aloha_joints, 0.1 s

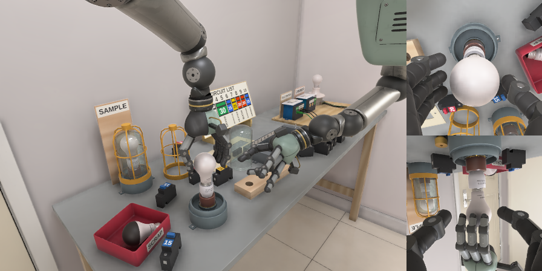R joints 0 29 -74 113 23 -18 -81, 346 116 149, 61 71 -34, -76 65 -1, 57, tips 0 -38 145, 23 100 131, 0 36 146, -23 99 132. L joints 87 46 -109 118 -72 -12 47, 420 213 179, 0 0 -100, 40 91 0, 68, tips 0 44 145, 23 -42 146, 0 -42 147, -23 -42 146. Torso joints 912. Base. Camera 34 656 494, 61 -70 -38, -77 -63 -6
[1.518, 0.800, -1.910, 2.060, -1.253, -0.211, 0.818, 0.54, 0.000, 0.044, 0.145, 0.023, -0.042, 0.146, 0.000, -0.042, 0.147, -0.023, -0.042, 0.146, -0.001, 0.511, -1.291, 1.969, 0.401, -0.314, -1.415, 0.45, 0.000, -0.038, 0.145, 0.023, 0.100, 0.131, 0.000, 0.036, 0.146, -0.023, 0.099, 0.132, 0.912, 0.000, 0.000, 0.000]

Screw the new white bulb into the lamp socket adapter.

[1.535, 0.796, -1.918, 2.070, -1.255, -0.204, 1.302, 0.53, 0.000, 0.044, 0.145, 0.023, -0.042, 0.146, 0.000, -0.042, 0.147, -0.023, -0.042, 0.146, -0.001, 0.513, -1.290, 1.981, 0.401, -0.323, -1.418, 0.45, 0.000, -0.039, 0.145, 0.023, 0.103, 0.128, 0.000, 0.037, 0.146, -0.023, 0.103, 0.128, 0.908, 0.000, 0.000, 0.000]
